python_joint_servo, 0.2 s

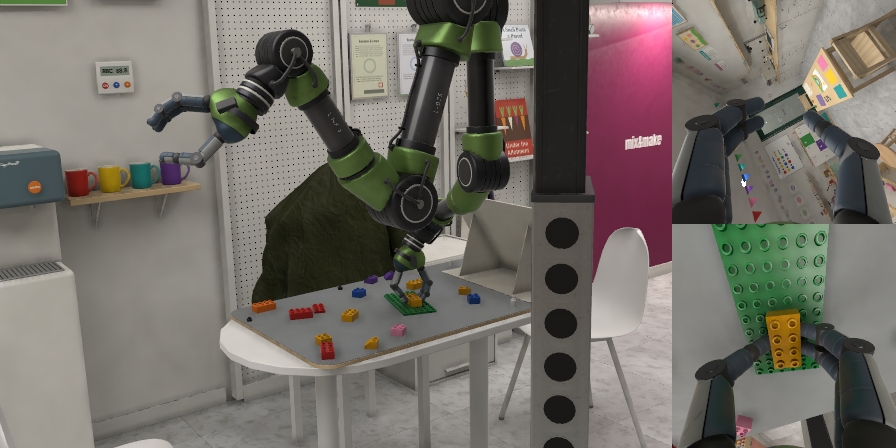R joints 56 -11 78 40 -69 80, 284 -414 771, -5 -3 -100, -87 -49 6, 26, tips 0 -20 143, 12 22 146, -12 23 146. L joints 46 12 135 0 -107 -45, 491 550 1322, 91 28 -29, -39 38 -84, 43, tips 0 30 145, 12 -29 146, -12 -29 146. Torso joints 799. Base. Camera -111 1639 1422, 28 -94 -20, -96 -28 -4
right.servo_j([0.971, -0.186, 1.360, 0.696, -1.201, 1.391])
right.gripper.move(0.026)
right.move_thumb(0.000, -0.020, 0.143)
right.move_index(0.012, 0.022, 0.146)
right.move_middle(-0.012, 0.023, 0.146)
left.servo_j([0.800, 0.208, 2.354, 0.004, -1.861, -0.791])
left.gripper.move(0.043)
left.move_thumb(0.000, 0.030, 0.145)
left.move_index(0.012, -0.029, 0.146)
left.move_middle(-0.012, -0.029, 0.146)
torso.move(0.799)
base.move(0.000, 0.000, 0.000)

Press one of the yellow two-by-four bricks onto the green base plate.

right.servo_j([0.971, -0.187, 1.353, 0.704, -1.191, 1.380])
right.gripper.move(0.011)
right.move_thumb(0.000, -0.003, 0.137)
right.move_index(0.012, 0.006, 0.140)
right.move_middle(-0.012, 0.006, 0.140)
left.servo_j([0.801, 0.207, 2.355, 0.005, -1.860, -0.791])
left.move_thumb(0.000, 0.030, 0.146)
left.move_index(0.012, -0.030, 0.146)
left.move_middle(-0.012, -0.030, 0.146)
